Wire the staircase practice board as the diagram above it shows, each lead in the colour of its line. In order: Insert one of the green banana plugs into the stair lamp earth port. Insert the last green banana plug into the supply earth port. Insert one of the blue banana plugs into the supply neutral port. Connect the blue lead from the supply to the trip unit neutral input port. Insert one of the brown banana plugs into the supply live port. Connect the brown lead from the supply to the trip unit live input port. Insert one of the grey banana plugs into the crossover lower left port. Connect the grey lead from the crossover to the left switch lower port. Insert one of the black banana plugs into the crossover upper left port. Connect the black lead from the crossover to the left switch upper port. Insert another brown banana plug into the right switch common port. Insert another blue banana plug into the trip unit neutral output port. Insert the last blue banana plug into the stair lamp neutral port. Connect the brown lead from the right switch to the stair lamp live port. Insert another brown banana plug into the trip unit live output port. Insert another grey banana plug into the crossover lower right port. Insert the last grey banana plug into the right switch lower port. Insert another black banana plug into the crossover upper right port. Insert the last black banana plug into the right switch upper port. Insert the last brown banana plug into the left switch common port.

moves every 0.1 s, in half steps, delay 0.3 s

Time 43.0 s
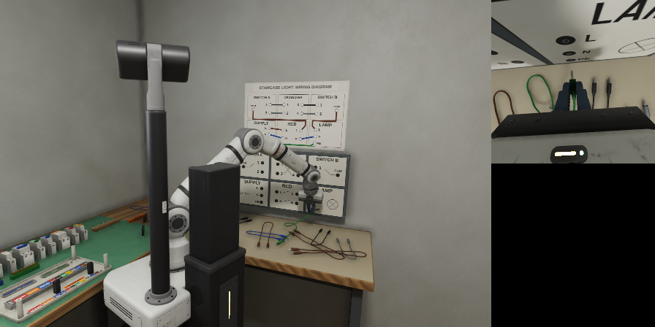C509 R584611597515591540593500464010e503518528

hold
R501500503
R503500508
R505502513503500499500
R508502517
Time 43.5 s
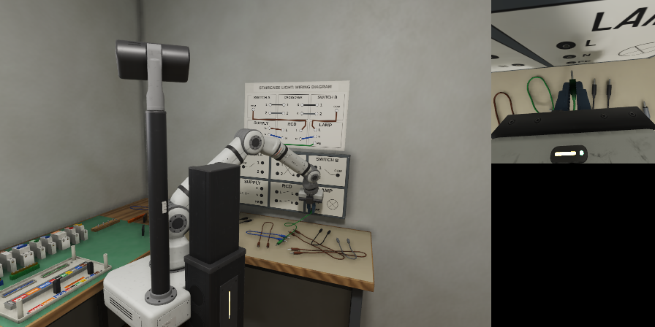C509 R584611597515591540593500463010e504519529

R508500517
R507500519
R505500518
R509500519
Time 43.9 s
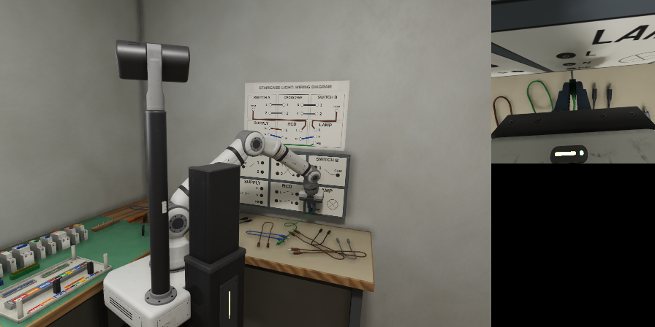C509 R586611600516590541593500463010e505520530

R509500519
R510500522
R511500525
R510500522
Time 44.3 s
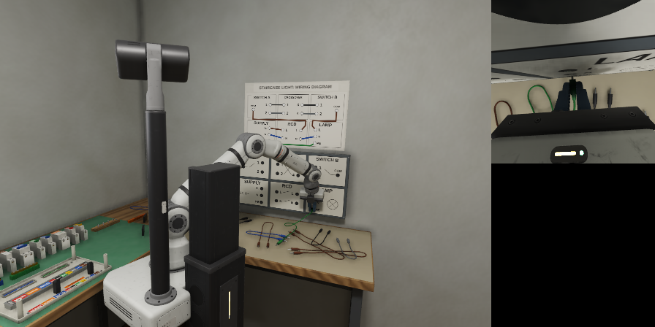C509 R587611603515590540593501464010e506523532

R509500519
hold
hold
R505502509
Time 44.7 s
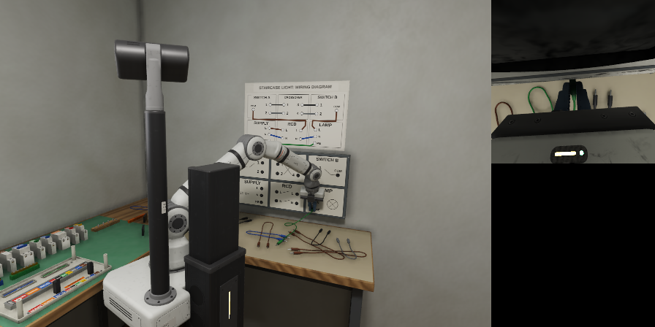C509 R587611604514591539593501464010e506525533

R500502500504500495512
R499502497503500497500
hold
hold
hold
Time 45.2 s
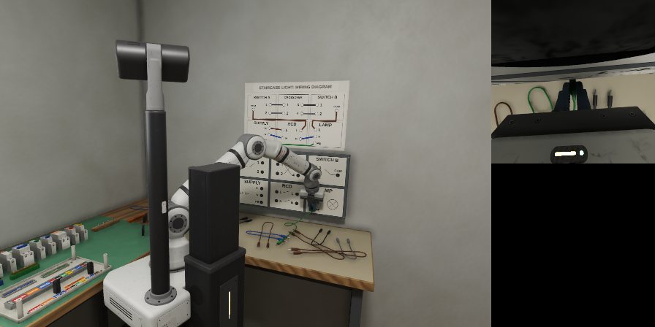C509 R587611604515591540593500464010e506524533

hold
hold
hold
R499492497500500500509
R497482492501502503500
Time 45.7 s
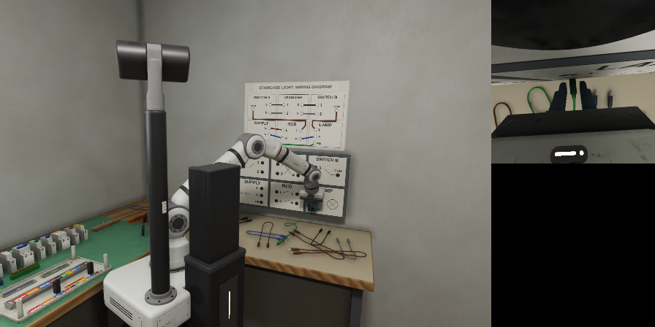C509 R587611604516590540593500464022e506523532

R495472482499512506500
R494464475499522511500
R494462471498538519500
R494464466498554528500
R497466463496566531500
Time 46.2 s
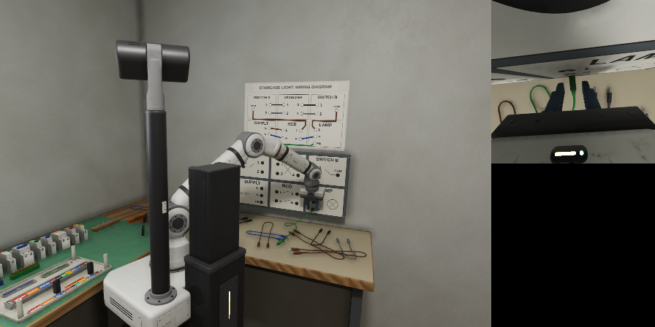C509 R586608602515590540592502460031e505521531

R495470463494572532500
R495472463493574530500
R491476463493576530500
R483482461489576528500
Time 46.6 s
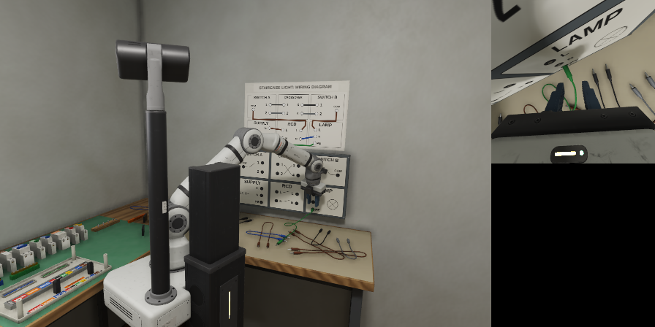C509 R585600595512594533569517429031e503517528

R474492461486576525500
R460504464485578524500
R449514463484578521500
R445518461481576518500
